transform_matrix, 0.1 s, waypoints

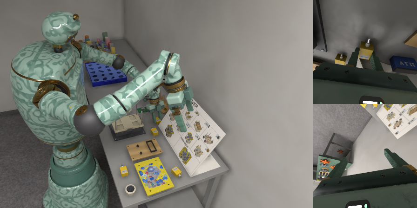R 550 -414 496, 37 -18 -91, 44 90 0, 110. L 555 128 22, 16 -31 -94, 89 45 0, 33. Base. Camera 326 -1008 1008, 15 79 -59, 99 -14 6
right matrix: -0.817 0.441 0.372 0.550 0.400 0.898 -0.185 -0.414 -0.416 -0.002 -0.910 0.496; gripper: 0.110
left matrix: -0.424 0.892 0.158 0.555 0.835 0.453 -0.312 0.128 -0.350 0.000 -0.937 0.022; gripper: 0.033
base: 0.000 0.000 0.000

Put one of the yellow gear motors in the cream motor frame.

right matrix: -0.815 0.441 0.376 0.550 0.400 0.897 -0.185 -0.414 -0.419 0.000 -0.908 0.495
left matrix: -0.432 0.887 0.163 0.555 0.833 0.462 -0.304 0.128 -0.345 0.005 -0.939 0.042; gripper: 0.020
